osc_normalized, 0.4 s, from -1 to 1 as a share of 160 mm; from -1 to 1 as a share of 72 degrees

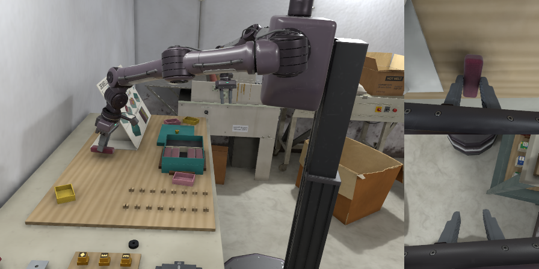R 361 -637 72, -16 25 -96, 84 55 0, 38. L 699 118 59, 30 4 -95, -13 99 0, 28. Base. Camera 85 1108 592, 21 -90 -38, -97 -25 6

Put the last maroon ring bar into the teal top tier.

[0.000, 0.000, 0.000, 0.000, 0.000, 0.000, 0.32, -0.357, -0.042, 0.305, -0.001, 0.004, -0.233, 0.57, 0.000, 0.000, 0.000]
